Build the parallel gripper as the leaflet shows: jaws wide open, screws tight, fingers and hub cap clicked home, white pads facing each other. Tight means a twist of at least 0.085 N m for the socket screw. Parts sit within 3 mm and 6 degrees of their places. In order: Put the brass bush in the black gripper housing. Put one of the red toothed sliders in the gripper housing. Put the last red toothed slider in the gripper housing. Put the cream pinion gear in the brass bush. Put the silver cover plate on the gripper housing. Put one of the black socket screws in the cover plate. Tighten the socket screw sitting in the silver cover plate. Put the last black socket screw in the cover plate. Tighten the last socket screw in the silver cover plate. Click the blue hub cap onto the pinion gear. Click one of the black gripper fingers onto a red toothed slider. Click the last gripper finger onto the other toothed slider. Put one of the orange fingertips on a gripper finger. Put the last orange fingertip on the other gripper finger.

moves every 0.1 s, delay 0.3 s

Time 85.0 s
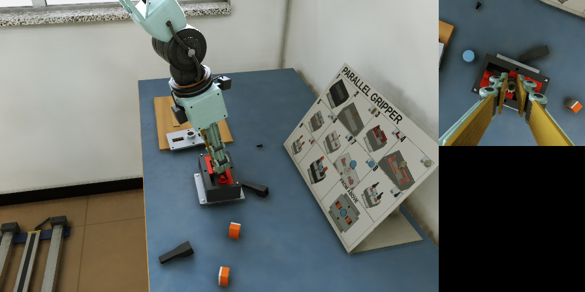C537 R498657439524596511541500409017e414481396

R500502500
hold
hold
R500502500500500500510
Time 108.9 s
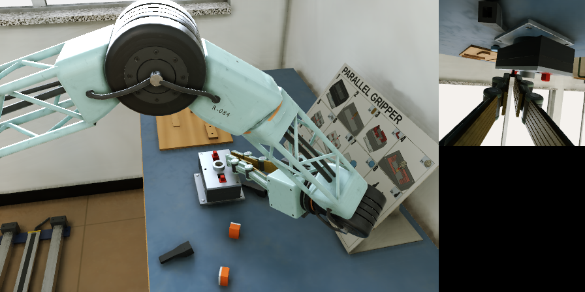C537 R508655437436525573424499435008e476554366

hold
R500502500499500500510
R500502500499500500504
hold
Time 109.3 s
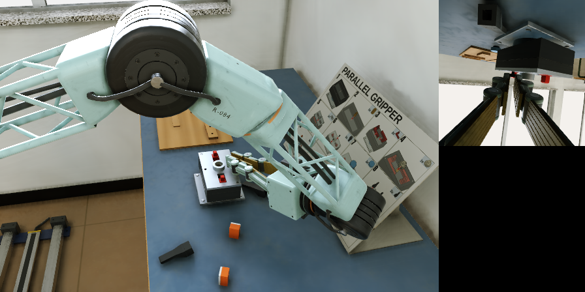C537 R508656437437525573424500435008e476554366

hold
hold
hold
hold
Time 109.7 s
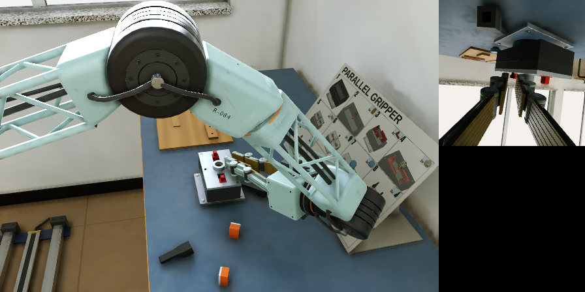C537 R508656437437525573424499435013e476554366

hold
R502493498500500499500
R504487496500499496503
R504487497498496484500
R503491501497493472500
R501492503495489466500
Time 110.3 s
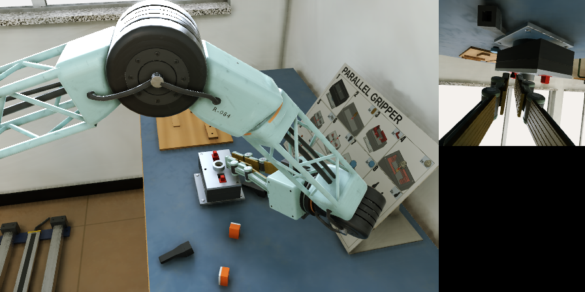C537 R509655437437526573424500434013e475552365

R502496503493486465500
R502497503491484465500
R501497504490482465500
R499497504489480467500
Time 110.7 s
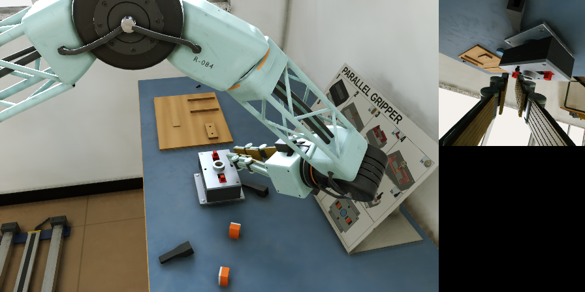C537 R510651437444553564439526426016e464529370

R499498504487478468500
R498500505485476470500
R497500505483475472500
R497502505482476475500
